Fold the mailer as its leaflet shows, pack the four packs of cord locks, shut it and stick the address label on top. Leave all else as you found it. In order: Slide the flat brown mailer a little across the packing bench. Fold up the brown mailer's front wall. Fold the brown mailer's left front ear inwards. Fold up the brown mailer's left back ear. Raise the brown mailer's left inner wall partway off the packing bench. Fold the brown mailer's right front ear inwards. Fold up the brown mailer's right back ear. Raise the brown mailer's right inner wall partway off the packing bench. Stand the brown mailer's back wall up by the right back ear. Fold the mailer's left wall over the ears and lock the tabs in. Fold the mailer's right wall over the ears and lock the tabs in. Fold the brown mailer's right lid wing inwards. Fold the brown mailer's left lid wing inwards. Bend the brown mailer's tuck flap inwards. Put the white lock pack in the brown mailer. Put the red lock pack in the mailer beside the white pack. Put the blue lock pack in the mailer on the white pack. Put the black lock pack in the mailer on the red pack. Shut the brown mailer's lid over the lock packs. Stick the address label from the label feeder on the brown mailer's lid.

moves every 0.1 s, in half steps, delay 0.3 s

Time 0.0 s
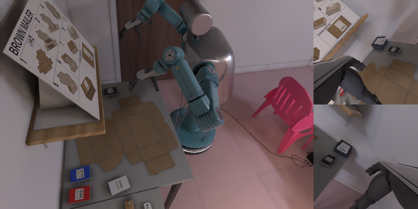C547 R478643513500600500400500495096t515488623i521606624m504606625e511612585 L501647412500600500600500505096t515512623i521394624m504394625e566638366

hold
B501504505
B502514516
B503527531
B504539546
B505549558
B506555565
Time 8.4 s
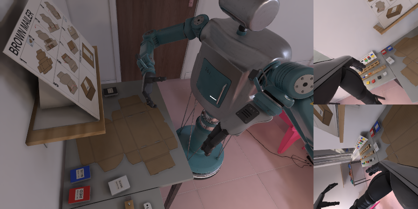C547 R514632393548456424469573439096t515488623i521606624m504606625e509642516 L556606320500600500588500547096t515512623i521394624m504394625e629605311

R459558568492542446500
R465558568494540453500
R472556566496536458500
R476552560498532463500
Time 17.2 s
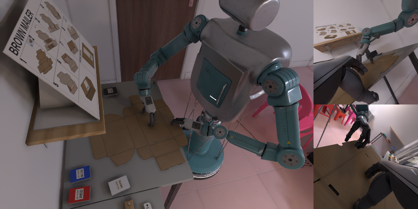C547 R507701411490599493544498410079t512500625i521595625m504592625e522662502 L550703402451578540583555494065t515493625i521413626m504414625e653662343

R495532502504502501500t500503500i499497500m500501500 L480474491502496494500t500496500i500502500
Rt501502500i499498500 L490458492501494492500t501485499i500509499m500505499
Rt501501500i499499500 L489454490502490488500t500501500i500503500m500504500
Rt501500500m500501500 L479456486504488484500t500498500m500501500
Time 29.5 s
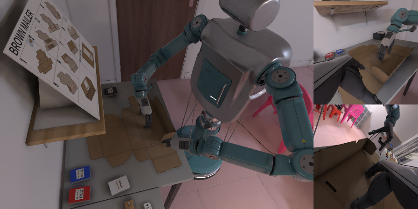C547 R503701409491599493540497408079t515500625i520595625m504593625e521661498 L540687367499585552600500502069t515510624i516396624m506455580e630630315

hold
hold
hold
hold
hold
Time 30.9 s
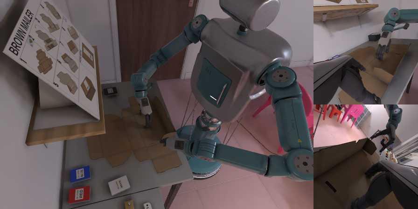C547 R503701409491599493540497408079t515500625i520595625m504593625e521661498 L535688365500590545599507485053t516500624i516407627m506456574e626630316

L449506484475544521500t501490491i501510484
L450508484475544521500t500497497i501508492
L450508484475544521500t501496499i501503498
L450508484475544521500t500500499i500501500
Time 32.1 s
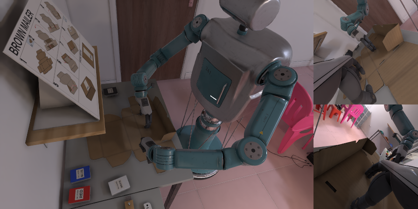C547 R503701409491599493540497408079t515500625i520595625m504593625e521661498 L505693354479598504539512409020t517478606i517430607m506456573e591636329

L496538499
L496530501
L496518501
hold
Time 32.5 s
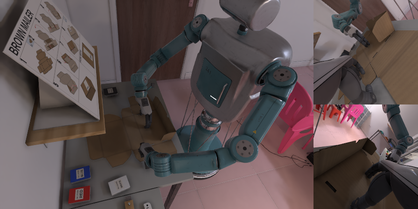C547 R503701409491599493540497408079t515500625i520595625m504593625e521661498 L504703353477597504535512407022t517479606i517428607m506456574e588640334

hold
L498504506
L495502513
L493500519t500500501
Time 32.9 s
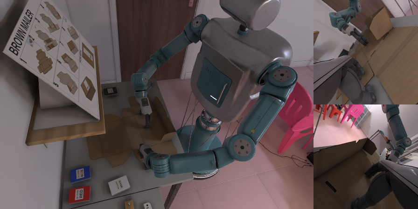C547 R503701409491599493540497408079t515500625i520595625m504593625e521661498 L503705353477597503536512407022t517479605i517428607m506456574e587642336

L491502518t500500501
L492502510
L495502507
L495498507498500499500
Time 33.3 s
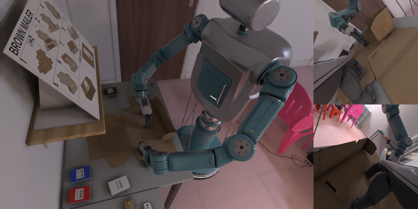C547 R503701409491599493540497408079t515500625i520595625m504593625e521661498 L503705356477597503536511407022t517479606i517428607m506456574e587642336

L495492507496500499500
L495484507494500498500t500498499
L495480509492500497500t499497498e496480488
L493476512489500494500
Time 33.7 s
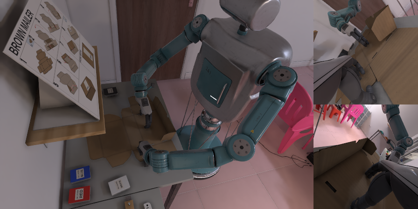C547 R503701409491599493540497408079t515500625i520595625m504592625e521661498 L503704356477597502536510407024t517481608i517428607m506456574e587642336

L491472518488500493500t500496498
L489470526485500495500t500496498
L487472531483500494500t500495498
L484476539486502493500
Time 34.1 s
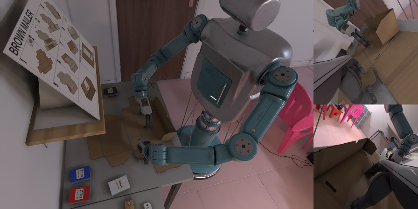C547 R503701409491599493540497408079t515500625i520595625m504592625e521661498 L502700357480598495537502407024t516481607i517428607m506456574e586638334

L481482546488502493500
L480490550t500495499
L480500550t500495499
L482514544
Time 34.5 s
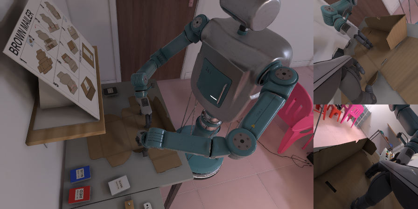C547 R503701409491599493540498408079t515500625i520595625m504592625e521661498 L500693362484597483536490407023t516480606i517428607m506456574e582632334

Ri501499500m500502500 L481522540
L485528537t501500502
L486534533t501503503
L487540525t501505503e485510524
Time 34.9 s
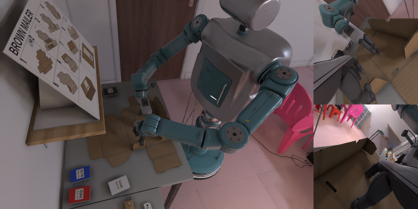C547 R503701409490599493540497408079t515500625i520596625m504593625e521661498 L496691372485597481536488407017t516474604i517428607m506456574e577630338

Ri501497501m500499501 L487534525t501504502
L489532519t501503501
L491530512t500503501
L495520507
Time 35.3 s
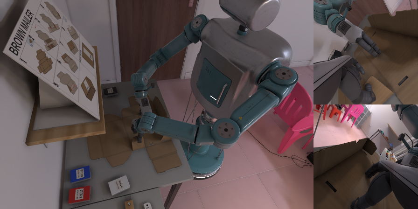C547 R503701409490599493540498408079t515500625i520596625m504593625e521661498 L494697379486597481536488407020t517477606i517428607m506456574e573633344

hold
hold
hold
L503480486t500499500
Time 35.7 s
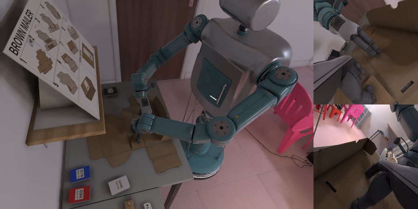C547 R503701409490599493540497408079t515500625i520595625m504592625e521661498 L493702382485597482536488407023t517480607i517428607m506456574e571635348

L508458471504500501500
L514450456509500503500
L519454447517500506500
L524452439521500506500t500499499
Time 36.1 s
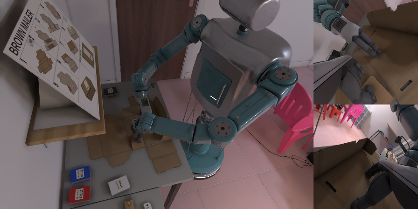C547 R503701409490599493540497408079t515500625i520595625m504592625e521661498 L493699380485597482536488407023t517480607i517428607m506456574e572634346

L529454436523500506500
L546472438518500504500
L568496442513500498500e571502451
L581514446508500495500e576502455
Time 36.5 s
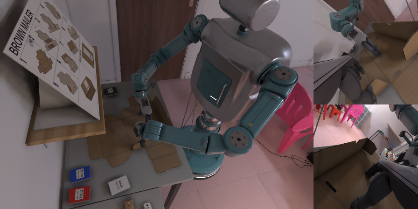C547 R503701409490599493540497408079t515500625i520595625m504592625e521661498 L498688369481598494536501407022t517479607i517428607m506456574e580632336

L587522448507502492500e578504460
L589526447507502492500e578504466
L587528448506502494500
L573534456505500493500
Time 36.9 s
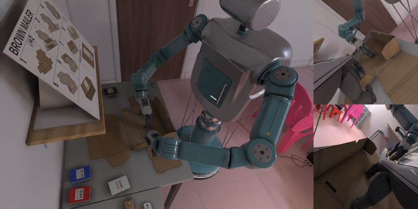C547 R503701409490599493540497408079t515500625i520595625m504592625e521661498 L513687358481598502536509407022t517479606i517428607m506456574e595633325

L553544464504500495500
L529554472
L513560481
L501540492
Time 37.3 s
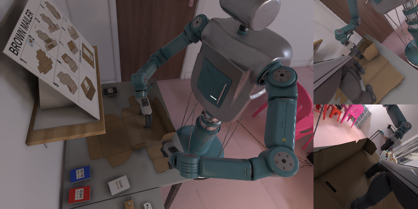C547 R503701409490599493540497408079t515500625i520595625m504592625e521661498 L531693348485599506536511407022t517479606i517428607m506456574e611634319

L497516497
hold
hold
L497514503
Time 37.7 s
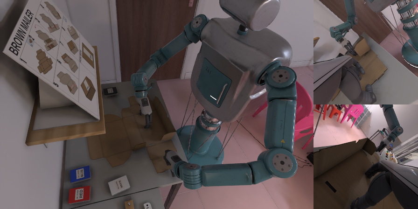C547 R503701409490599493540497408079t515500625i520595625m504592625e521661498 L534702345486599507536512407022t517479606i517428607m506456574e613638321

L495524507
L495520507
L493508508
L493504512
L493504514
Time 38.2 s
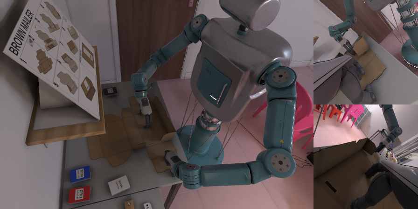C547 R503701409490599493540497408079t515500625i520595625m504592625e521661498 L534705345486599507536512407022t517479606i517428607m506456574e613639321

L493502512t500500501
L494498511
L495494509
L495486509t499497499
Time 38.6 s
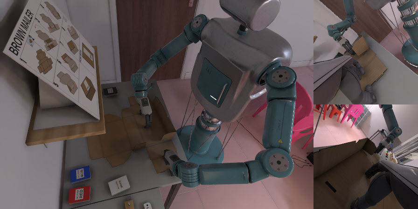C547 R503701408490599493540497408079t515500625i520595625m504592625e521661498 L533705347486599506536511407023t517480606i517428607m506456574e612640322

L495478509t499496498
L494474511e499484491
L493472514t499495497
L491470518t499494497
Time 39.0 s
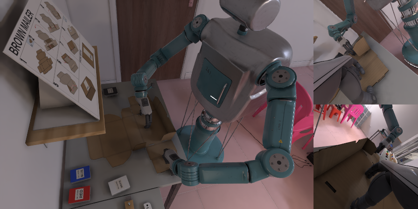C547 R503701408491599493540497408079t515499625i520595625m504592625e521661498 L533704347486599506536511407025t517482608i517428607m506456574e612639321

L490472522
L490476522t500493497
L495494509
L501514492
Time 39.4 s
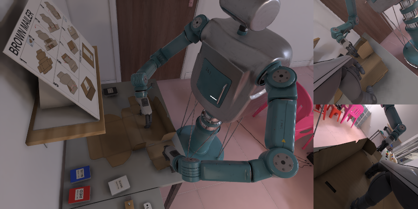C547 R503701408491599493540497408079t515499625i520595625m504592625e521661498 L532698349486599506536511408025t517482607i517428607m506456574e613636320

L505530481
L507536479t500497500
L504538484504500499500
L501538492506500500500t500498501
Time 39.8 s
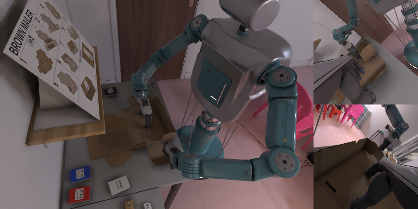C547 R503701409490599493540497408079t515500625i520595625m504592625e521661498 L532696349486599507536511407021t517478605i517428607m506456574e613635319

L497526501506500502500t500499501
L494512511t500500501
L491496514t500500501
L491480518498502499500
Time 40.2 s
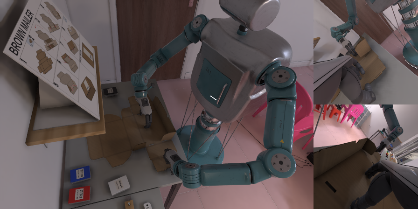C547 R503701409490599493540497408079t515500625i520595625m504592625e521661498 L533703346486599509536514408019t516476605i517428607m506456574e613639321

L490462522494502498500
L489450526489500494500e492468487
L483444536486500493500e481462487
L479440546482502491500t500495497
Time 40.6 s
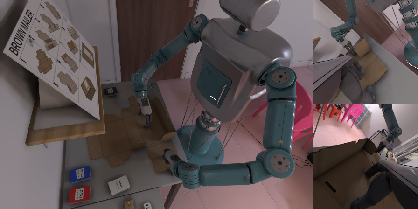C547 R503701408491599493540497408079t515499625i520595625m504592625e521661498 L533703347485598509536514408023t517480608i517428607m506456574e613639321

L476438555477502492500
Ri501499501m500503500 L475438557474500491500t500499499
L474446567472498488500t500502500
L469458574474500489500
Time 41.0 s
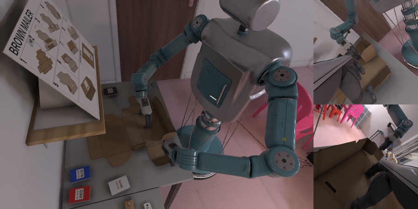C547 R503701408491599493540497408079t515500625i520595625m504592625e521661498 L530691353489599499536503407021t517478607i517428607m506456574e610632319

L465472579474500489500
Rt500502500i501497500m500499500 L466484581474500491500
Rt500504500i501495500m500496500 L466496583474500491500e407478562
Ri501494501 L466506577476500491500e414480569
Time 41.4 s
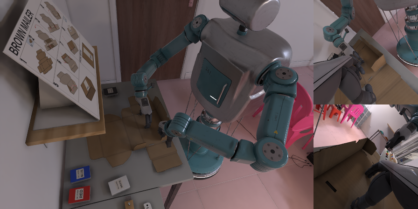C547 R503701409491599493540497408080t515500625i520596625m504594625e521661498 L525679367497598480535482408021t517478606i517428607m506456574e596625322

Rt500503500i501495501 L478506549485500495500
Rt500503500i501496501
Rt500501500m500498500
Ri501497500m500499500
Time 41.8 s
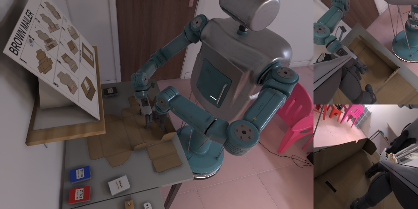C547 R503701409491599493540497408080t515500624i520595625m504594625e521661498 L519677383504592461533462414022t517479606i517428607m506456574e576621334

Rt500501500 L500500494503500499500
R500530506 L514492456514500503500
L528486417524500509500
Ri501497501 L537492397529500513500
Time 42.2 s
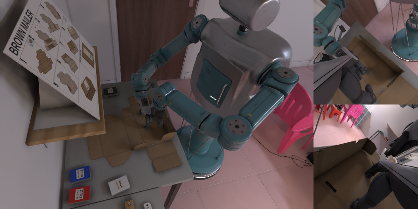C547 R503701409491599493540497408079t515500624i520595625m504592625e521661498 L518678385504591459533460415022t517479606i517428607m506456574e574620337

L536506400530500511500
Rt501500501 L533532408532500512500
L530556411534500512500
L531570413532500512500
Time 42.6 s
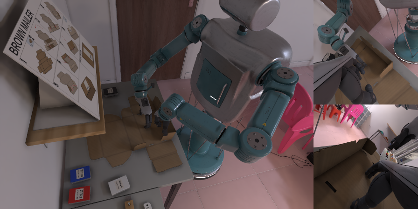C547 R503701409491599493540497408080t515499624i520595624m504592625e521661498 L523676372499596473535475410022t517479606i517427607m506456574e589622325

L527570420530500511500e559532496
Ri501499501m500502500 L519566441521500507500e533528503
L510560465511500506500e512526507
L504560484
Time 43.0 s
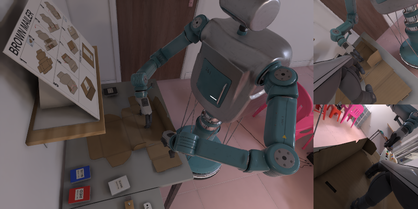C547 R503701409491599493540497408079t515500625i520595625m504592625e521661498 L530685354490599496536500407022t517479606i517427607m506456574e609630318

L501554492
L499534496
hold
hold
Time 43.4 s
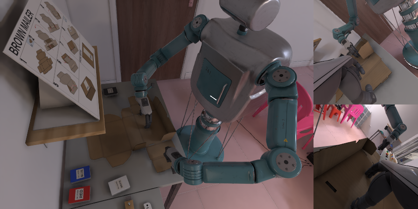C547 R503701409491599493540497408080t515500625i520596625m504594625e521661498 L533698346486599507536512407022t517479606i517428607m506456574e614635319

hold
hold
L497514503
L496524505
L495520507
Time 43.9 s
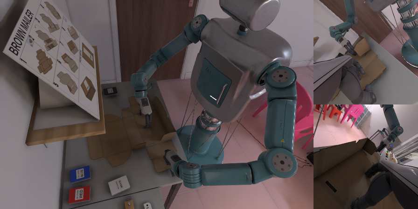C547 R503701409491599493540497408080t515500625i520596625m504594625e521661498 L534702345486599507536511407022t517479606i517428607m506456574e613637320

L493508508
L493504512
L493502514t500500501i500499501
L493500512
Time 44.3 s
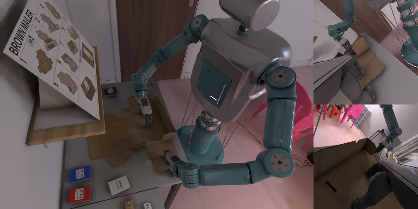C547 R503701409491599493540497408080t515500625i520596625m504594625e521661498 L533705346486599507536511407022t517479606i517428607m506456574e612639321

Ri501497500m500497500 L494498511
Ri501499500m500501500 L495492509
L495486507
L495478509t500496498
